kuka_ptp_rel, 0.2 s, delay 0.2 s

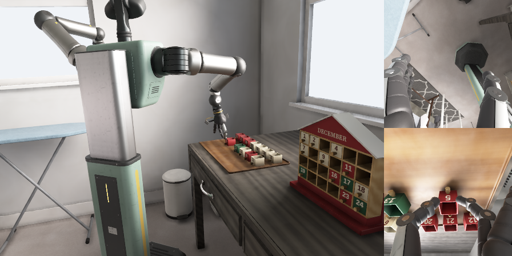R joints 84 35 -110 84 -70 -14 102, 579 -272 847, 11 -17 -98, 78 62 -2, 29, tips 0 -24 145, 23 103 129, 0 22 147, -23 101 131. L joints 8 132 0 125 -70 39 -141, 359 431 1196, 0 0 -100, 0 -100 0, 126, tips 0 76 145, 23 -74 147, 0 -74 147, -23 -74 147. Torso joints 795. Base. Camera -940 -756 1303, 88 41 -24, 40 -91 -5

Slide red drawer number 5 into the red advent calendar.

R: PTP_REL {A1 -1.79, A2 -1.28, A3 -2.36, A4 -3.47, A5 3.89, A6 0.30, A7 -1.82}
R: GRIP(18.5)
R: SET_thumb({thumb_x 0.0, thumb_y 2.6, thumb_z 0.0})
R: SET_middle({middle_x 0.0, middle_y -4.0, middle_z 0.0})
L: PTP_REL {A1 -0.03, A2 -0.06, A3 -0.05, A4 0.01, A5 0.03, A6 -0.09, A7 0.01}
